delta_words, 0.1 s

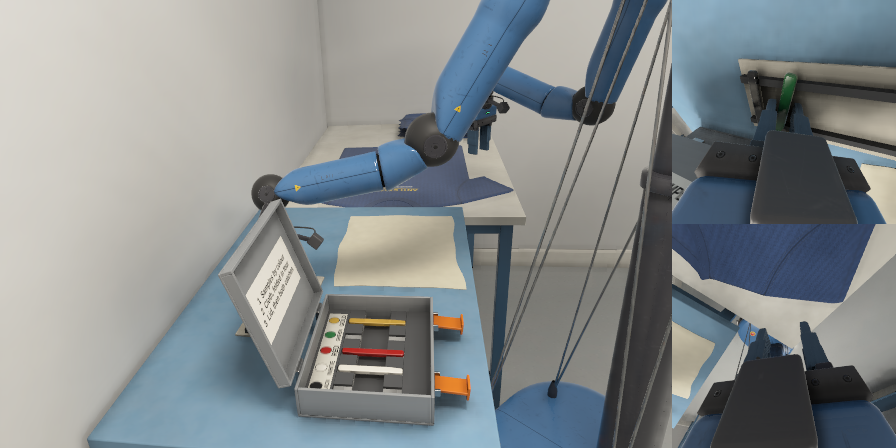R 393 446 1493, 0 100 0, 77 0 64, 45. L -157 554 864, -4 95 -32, 40 31 86, 23. Base. Camera 579, -3 41 91, 100 7 0

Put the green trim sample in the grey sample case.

R right 0 L down 1 near 1 tipaway 0 close 16 B500500500
